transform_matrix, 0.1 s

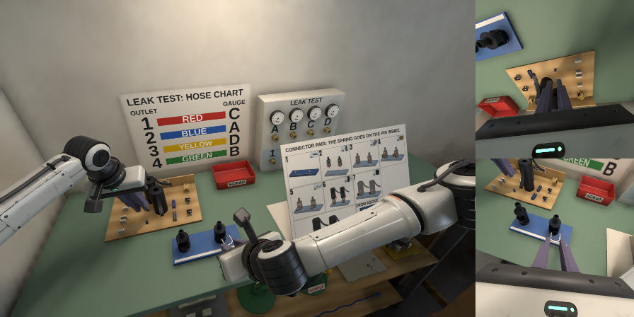R 495 -83 47, 67 17 -72, 25 -97 0, 24. L 664 148 79, 33 -13 -94, 6 99 -11, 12. Base. Camera 156 -20 557, 80 -19 -56, -23 -97 0
right matrix: 0.694 0.249 0.675 0.495 0.178 -0.968 0.174 -0.083 0.697 -0.001 -0.717 0.047; gripper: 0.024
left matrix: -0.942 0.064 0.330 0.664 0.023 0.991 -0.128 0.148 -0.335 -0.114 -0.935 0.079; gripper: 0.012
base: 0.000 0.000 0.000

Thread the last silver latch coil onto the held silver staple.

right matrix: 0.695 0.249 0.675 0.495 0.178 -0.968 0.174 -0.083 0.697 -0.001 -0.717 0.047; gripper: 0.018
left matrix: -0.886 0.040 0.462 0.680 0.015 0.998 -0.056 0.150 -0.464 -0.042 -0.885 0.068
